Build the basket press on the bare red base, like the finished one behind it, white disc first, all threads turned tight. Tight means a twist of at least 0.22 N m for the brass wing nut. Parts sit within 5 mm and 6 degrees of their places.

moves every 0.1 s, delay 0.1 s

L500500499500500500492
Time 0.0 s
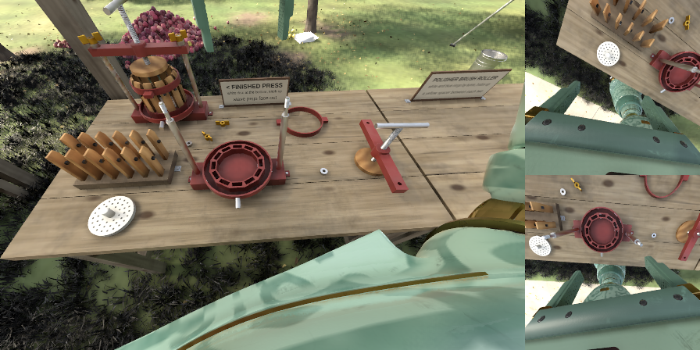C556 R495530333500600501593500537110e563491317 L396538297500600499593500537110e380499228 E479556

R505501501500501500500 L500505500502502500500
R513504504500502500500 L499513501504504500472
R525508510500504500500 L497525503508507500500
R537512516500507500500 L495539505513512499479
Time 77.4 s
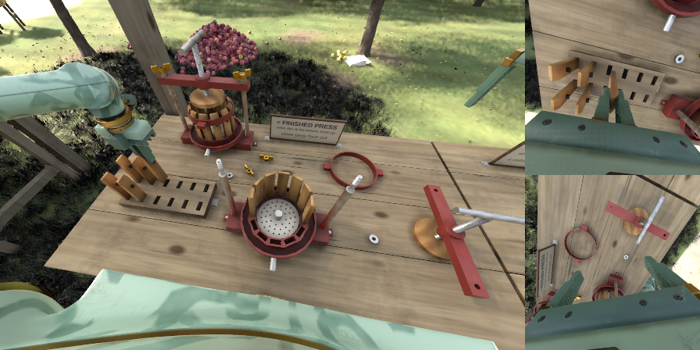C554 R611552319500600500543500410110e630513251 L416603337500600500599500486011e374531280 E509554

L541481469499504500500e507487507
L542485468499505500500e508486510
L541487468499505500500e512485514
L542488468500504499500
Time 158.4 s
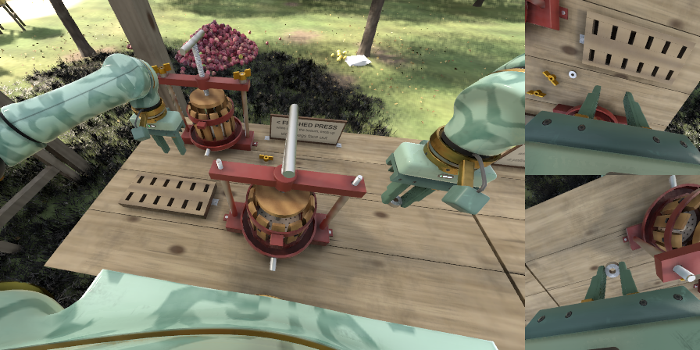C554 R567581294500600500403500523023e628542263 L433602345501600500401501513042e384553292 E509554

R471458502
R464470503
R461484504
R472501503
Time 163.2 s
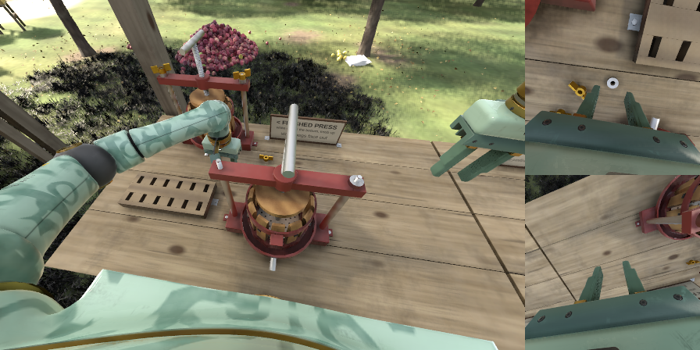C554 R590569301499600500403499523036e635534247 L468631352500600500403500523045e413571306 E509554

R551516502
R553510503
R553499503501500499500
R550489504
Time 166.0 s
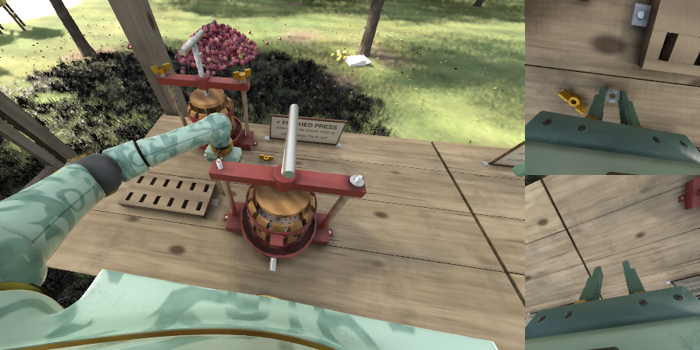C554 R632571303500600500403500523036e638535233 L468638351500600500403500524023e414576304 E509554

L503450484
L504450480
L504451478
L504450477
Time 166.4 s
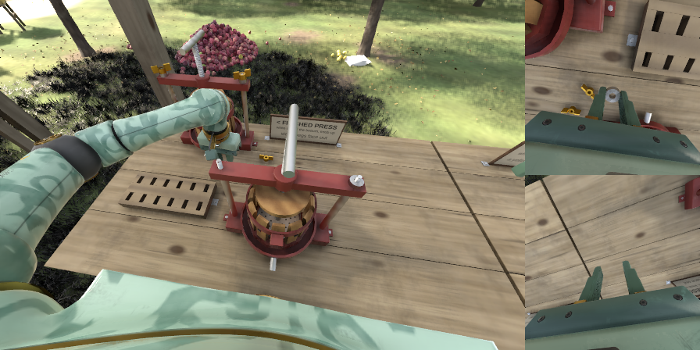C554 R632571303500600500403500523036e638535233 L470616344500600501403500524023e408566306 E509554

L505450477
L505451477
L505451476
L504451475
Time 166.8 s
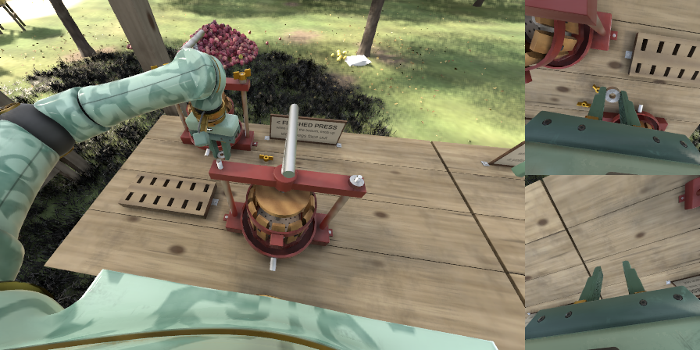C554 R632571303500600500403500523036e638535233 L472594334501600501403500524023e405552309 E509554

L505451475
L505452474
L506453472
L506456469
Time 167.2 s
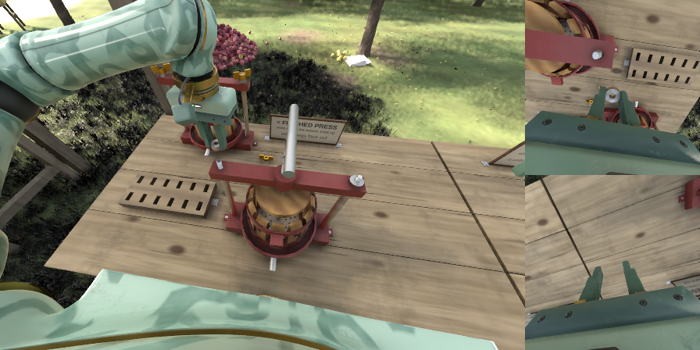C554 R632571303500600500403500523036e638535233 L474573323501600501403500524023e404535310 E509554

L507468462
L507483459
L505500471
L503512486
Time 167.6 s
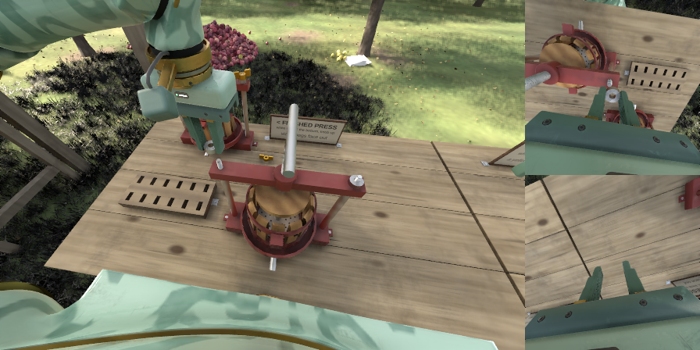C554 R632571303500600500403500523036e638535234 L477562308501600501403500524023e406521309 E509554

L501510495
L500503498
hold
hold
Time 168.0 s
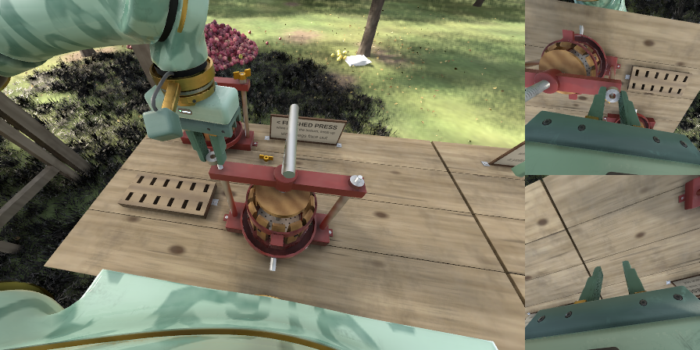C554 R632571303500600500403500523036e638535233 L478565306501600500403501524023e406522309 E509554

L500500500
L500501502
L501502504
L501503504
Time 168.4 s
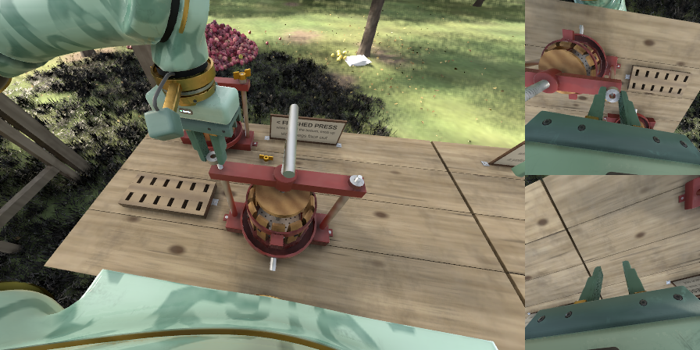C554 R632571303500600500403500523036e638535233 L478565306501600500403501524023e406523309 E509554

L501503504
L501503504
L501503503
L500504502
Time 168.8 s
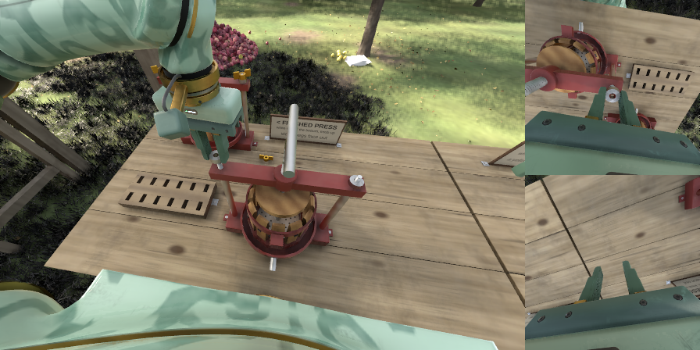C554 R632571303500600500403500523036e638535233 L478567308501600500403501524023e407524310 E509554

L500505501
L500505500
L500504499e502507502
L500504499
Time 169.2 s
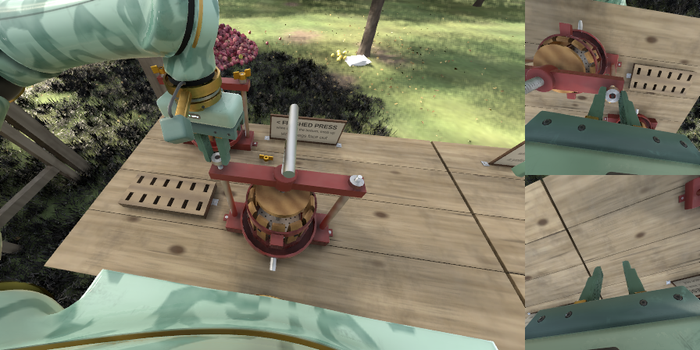C554 R632571303500600500403500523036e638535233 L478569309501600500403501524023e407526310 E509554

L500504499
L500504499
L499504499
L499504500
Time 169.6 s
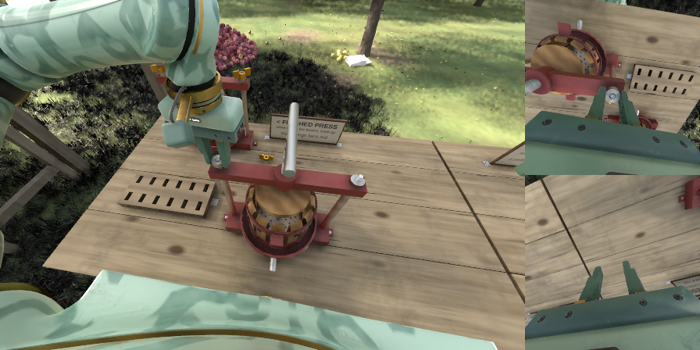C554 R632570303500600500403500523036e638534233 L478570308501600500403501524023e407528311 E509554

L500505500
L500505500
L500504499
L500504499
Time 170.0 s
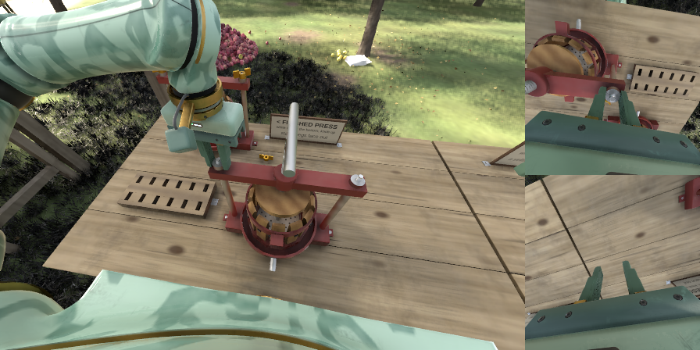C554 R632570303500600500403500523036e638534233 L478573308501600500403501524023e407529311 E509554

L500503500
hold
hold
L500500500500500500513
hold
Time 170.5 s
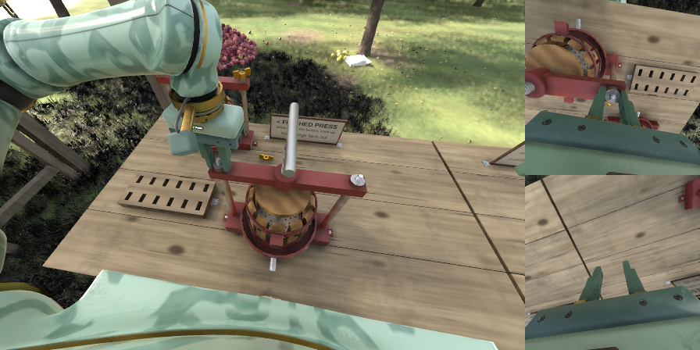C554 R632570303500600500403500523036e638535233 L478574309501600500403501524023e407530311 E509554

hold
hold
L499497499
L499488499
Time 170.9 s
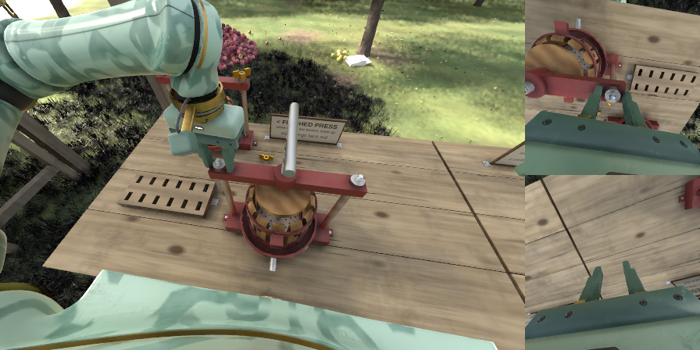C554 R632570303500600500403500523036e638534233 L478574308501600500403501524036e407530311 E509554

L500480504500496500518
L503475518500484500500
L505481531500471500518
L506503539500463500500
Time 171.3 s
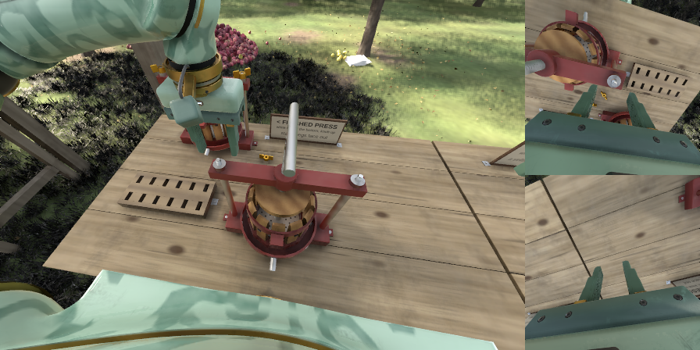C554 R632570303500600500403500523036e638535233 L479565314501600500400501507068e408524310 E509554

L506525542500458500504
L505539538500455500500
L505545533501452500500
L505547530501451501500
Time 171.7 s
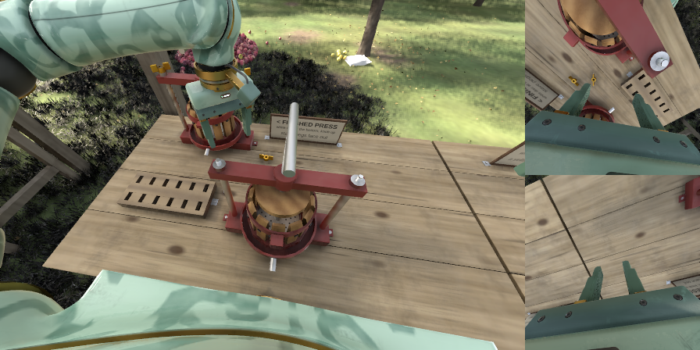C554 R632570303500600500403500523036e638535233 L481574329500600499412500452076e411525312 E509554

L505548528501451500500
L506549527501451500500
L506549527501451500503
L505550526501451500500
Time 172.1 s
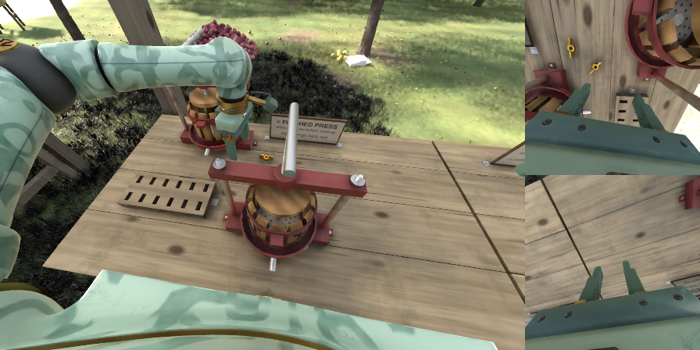C554 R632570303500600500403500523036e638534233 L484595342499600499469499405076e417533315 E509554

L505550525501453500500
L505550523502456500500
L504546520502462500500
L502535512501476499500
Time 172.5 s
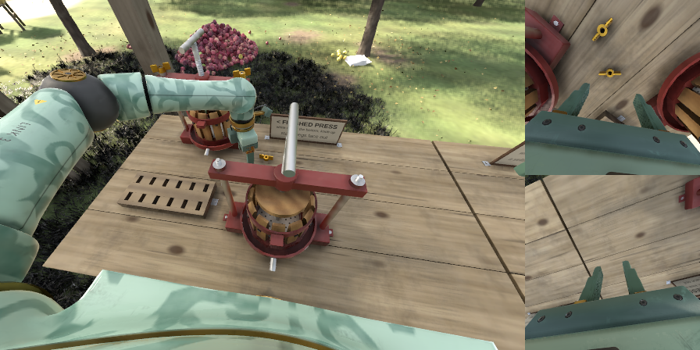C554 R632570303500600500403500523036e638534233 L486620355499600499546500411079e427543318 E509554

L501523505501489499500
L500511501
L500503499
L500500499500500500500
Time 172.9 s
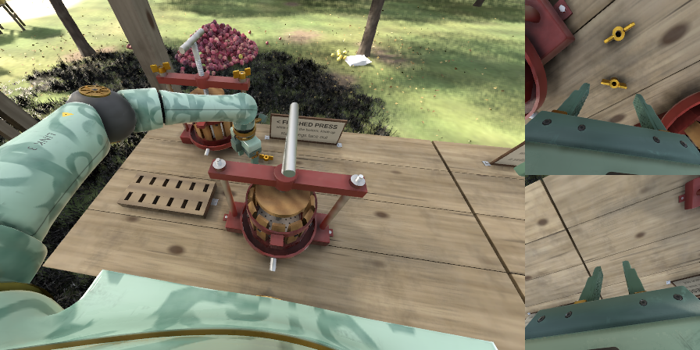C554 R632570303500600500403500523036e638534233 L486628357499600500560500420079e431549318 E509554

hold
hold
L501508499
L501518498501499499500
L501525498
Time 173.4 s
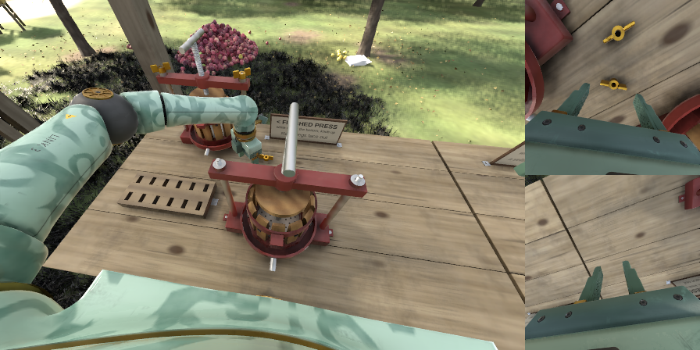C554 R632570303500600500403500523036e638534233 L487631357500600500560500420079e431550318 E509554

L501526499
L501523499
L500517499
L499508499
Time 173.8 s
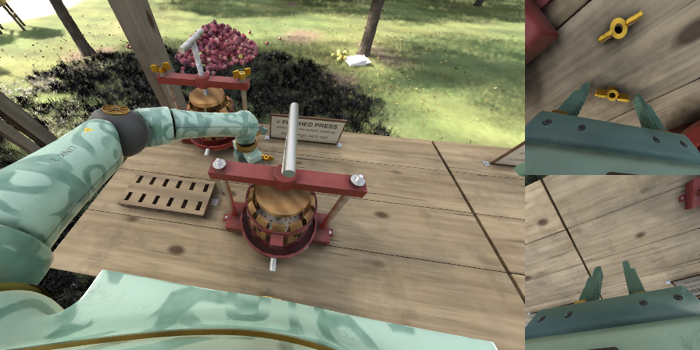C554 R632570303500600500403500523036e638535233 L487642356500600500560500420079e434557316 E509554

hold
L500499500
L500499500500500500460
L500499500500500500460
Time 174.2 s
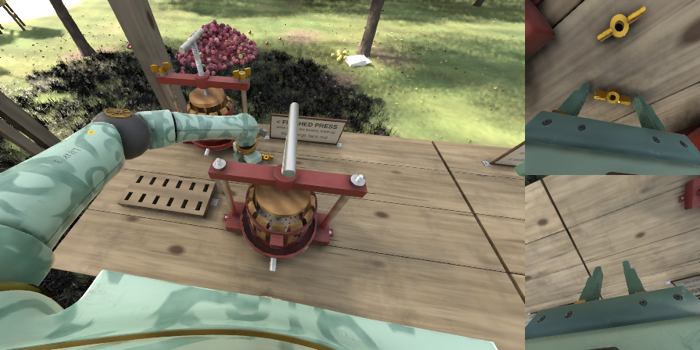C554 R632570303500600500403500523036e638535233 L487643356500600500560500420074e434559316 E509554

L500499500500500500460
L500499500500500500490
L500498499500500500490
L500490499500500500490
L500480499500499500500
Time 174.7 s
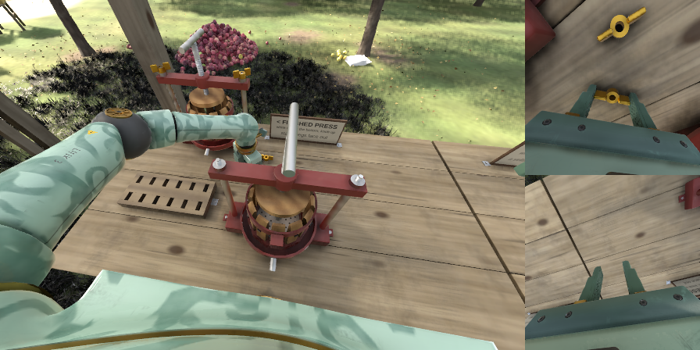C554 R632570303500600500403500523036e638534233 L487643356500600500560500420057e434559316 E509554

L498467493500495500500
L496456487500490500500
L495450482499487500500
L495449479499485500500
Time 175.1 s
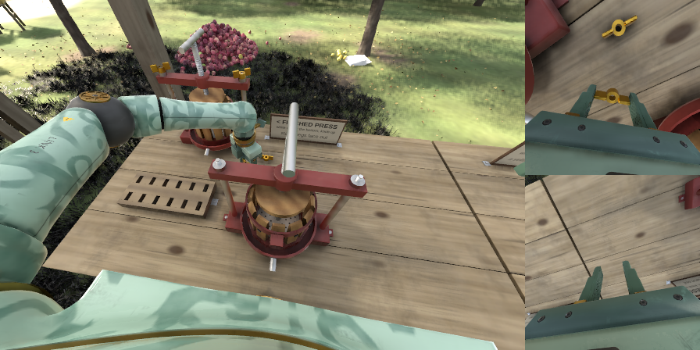C554 R632570303500600500403500523036e638534233 L486629354500600501567501425057e428550317 E509554

L495450479499484500500
L494451479499484500500
L494451478499483500500e487461494
L495451477499483500500
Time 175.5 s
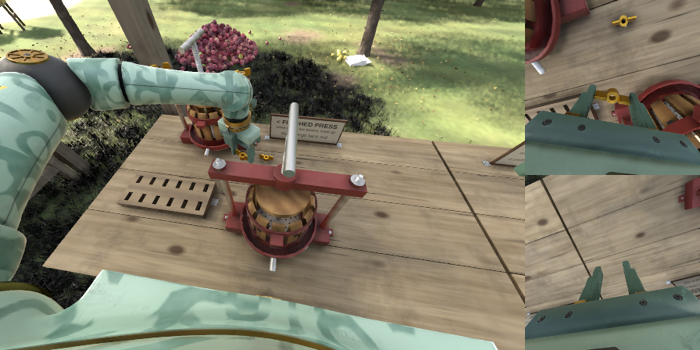C554 R632570303500600500403500523036e638534233 L484607345501600501582500443057e419534316 E509554

L495450477499483500500
L495450477499483500500
L494450477499483500500
L494452476499483500500
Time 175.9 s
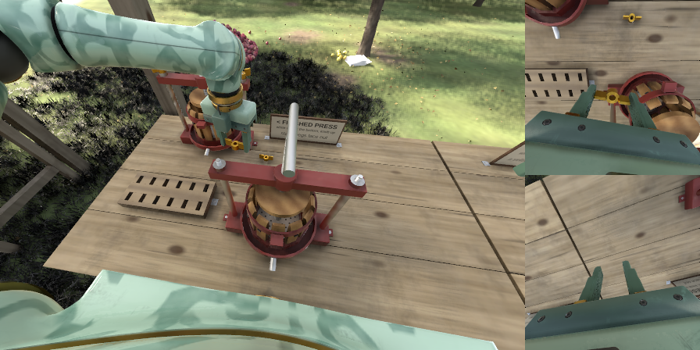C554 R632571303500600500403500523036e638535233 L482585335501600501594500466057e414517311 E509554

L495452473499482500500
L495456470499482500500
L495467463499485501500
L495483459499489501500
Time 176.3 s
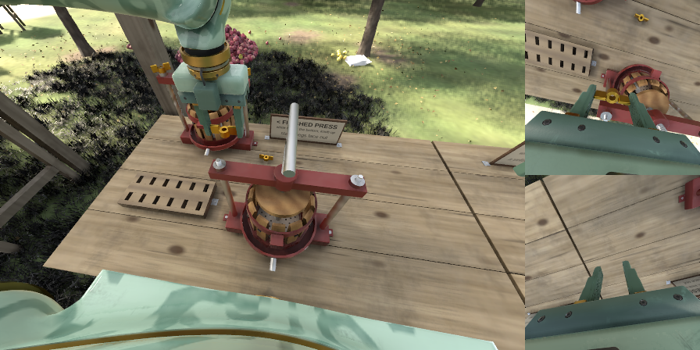C554 R632571303500600500403500523036e638535233 L480565324501600501600499493057e410502303 E509554

L496500471499493500500
L498511486
L499510496
L500503499
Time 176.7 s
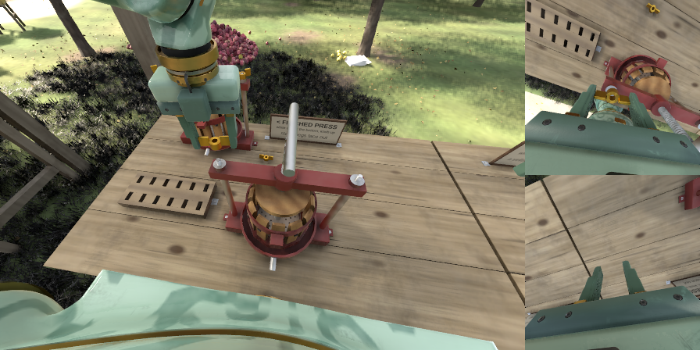C554 R632571303500600500403500523036e638535233 L478563312500600501600500503057e408497299 E509554

hold
hold
hold
L500501498
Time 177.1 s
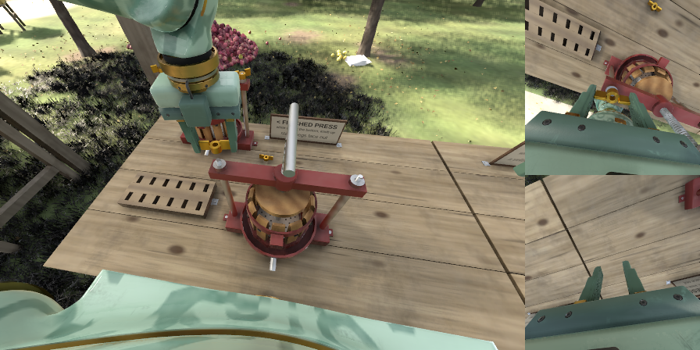C554 R632571303500600500403500523036e638535233 L478564311500600500600500503057e408497299 E509554

L500502496
L500502495
L500502495
L500503495
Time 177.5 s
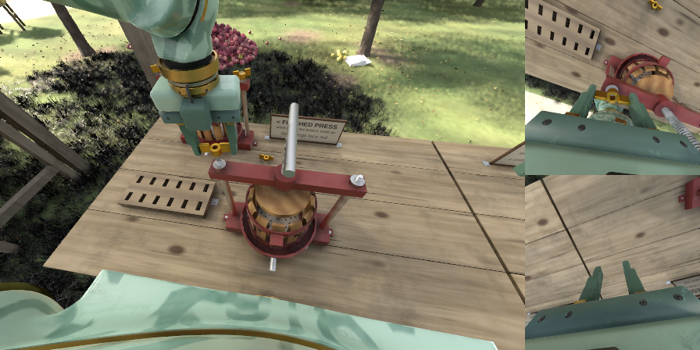C554 R632571303500600500403500523036e638535233 L478565310500600500600500503057e408497299 E509554

L500504496
L500504497
L500504499
L500504500
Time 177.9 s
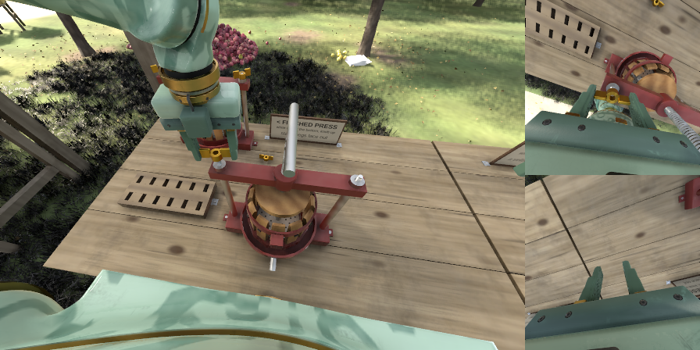C554 R632571303500600500403500523036e638535233 L478567308500600500600500503057e408498299 E509554

L500504499
L500504499
L500504500
L500503500
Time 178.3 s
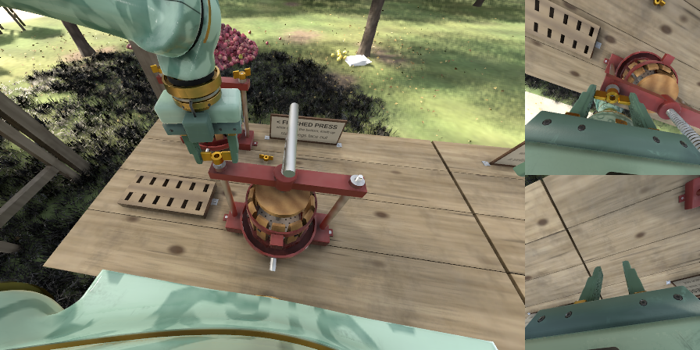C554 R632571303500600500403500523036e638535233 L478569308500600500600500503057e408499300 E509554

L500502499
hold
hold
L500500499500520500500
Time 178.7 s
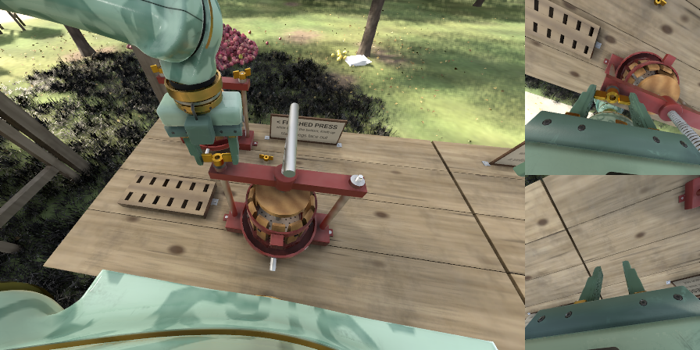C554 R632571303500600500403500523036e638535233 L478570309500600500600500503057e408499300 E509554

L500500499500541500500
L500500499500547500500
L500500499500547500500
L500500499500547500500
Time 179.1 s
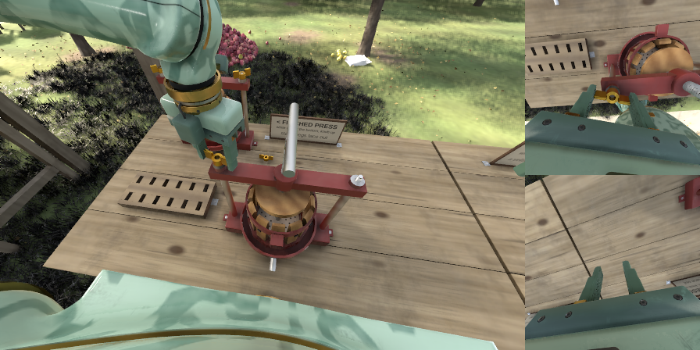C554 R632571303500600500403500523036e638535233 L478570308500600500585500448057e407504303 E509554

L500500499500547500500
L500500499500547500500
L500500499500546500500
L499500499500536500500
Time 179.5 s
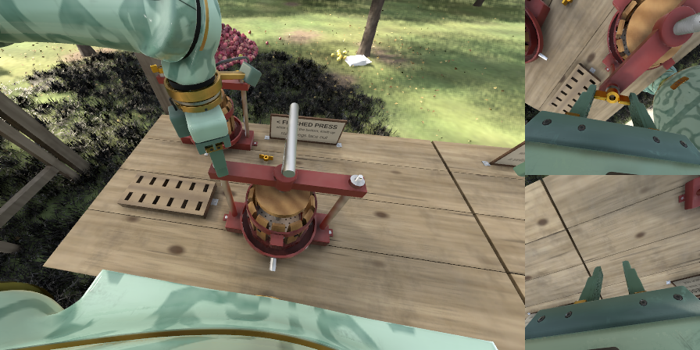C554 R632571303500600500403500523036e638535233 L479570308501600500529500404057e406512306 E509554

L499500499501525500500
L499500500501516500500
L499501500500509500511
hold
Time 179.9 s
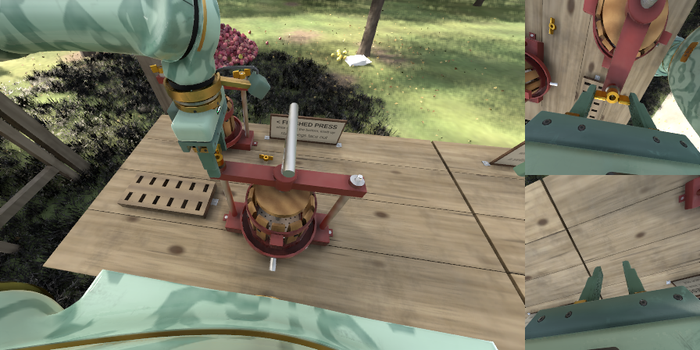C554 R632571303500600500403500523036e638535233 L478570308501600500496500400057e406516307 E509554

L500500500501501500500
hold
L499499499
L492499501
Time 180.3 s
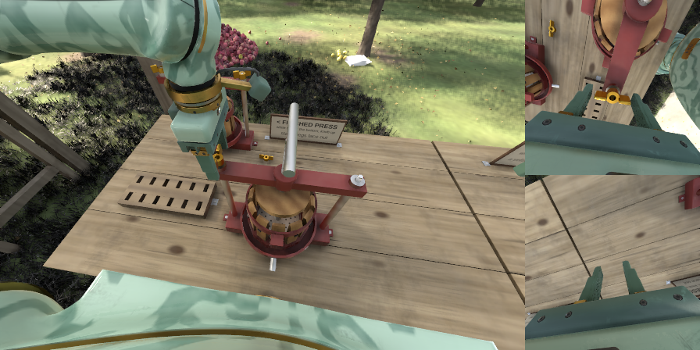C554 R632571303500600500403500523036e638535233 L478570309501600500492500400068e406517308 E509554

L484499504
L483499511
L488499519
L495499525
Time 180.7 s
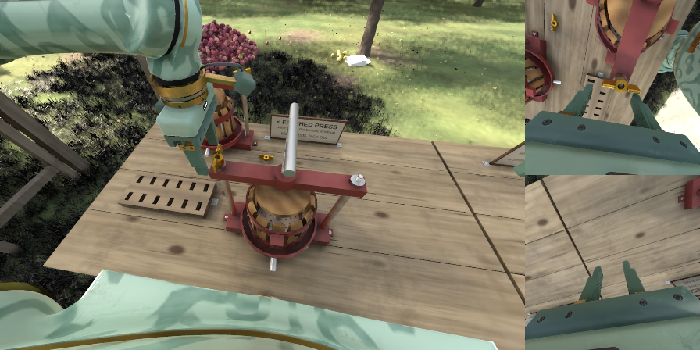C554 R632571303500600500403500523036e638535233 L473570311501600501493501400068e401518305 E509554

L502500528
L510500525
L517499519
L523499509
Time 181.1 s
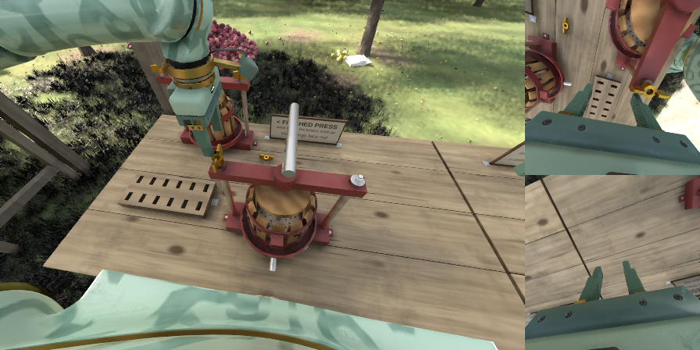C554 R632571303500600500403500523036e638535233 L475570323500600500493500400068e403520307 E509554

L526500499
L524500488e520498508
L517500480e514499505
L506500474
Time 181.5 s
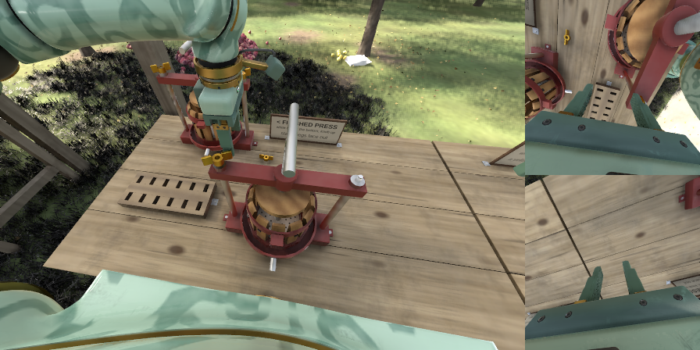C554 R632571303500600500403500523036e638535233 L485570322500600500493500400068e413519311 E509554

L495499473
L485499478
L478500485
L474500497
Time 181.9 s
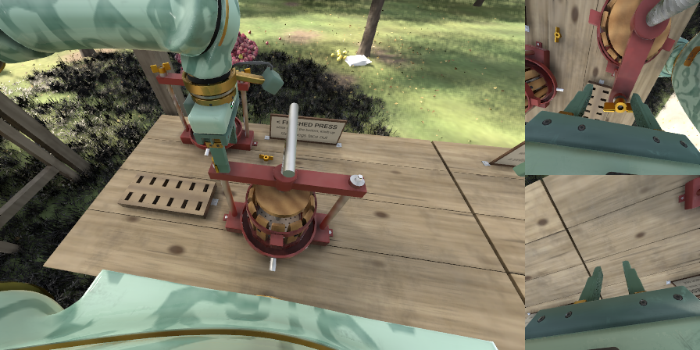C554 R632571303500600500403500523036e638535233 L482570312501600501493501400068e410517310 E509554

L474500508
L481500517
L490500524
L502500526
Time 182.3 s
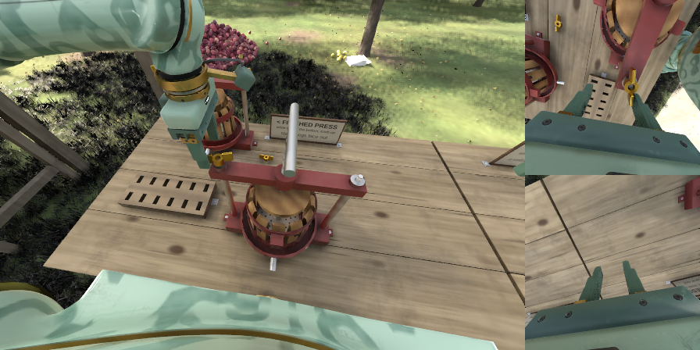C554 R632571303500600500403500523036e638535233 L473570317501600500493500400068e401520306 E509554

L511500524
L520499515
L526499506
L526500494
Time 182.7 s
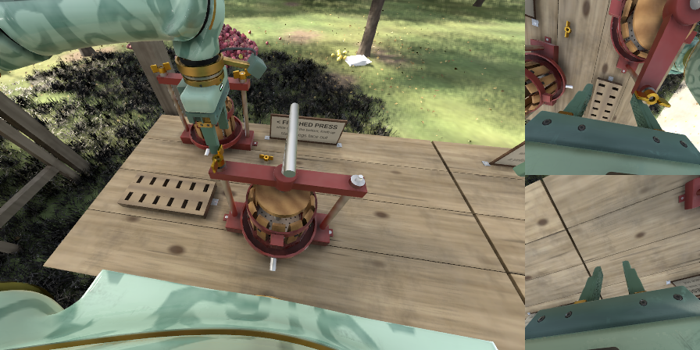C554 R632571303500600500403500523036e638535233 L479570325500600500492500400068e407520309 E509554

L521500484
L512500477
L502500473
L490500475
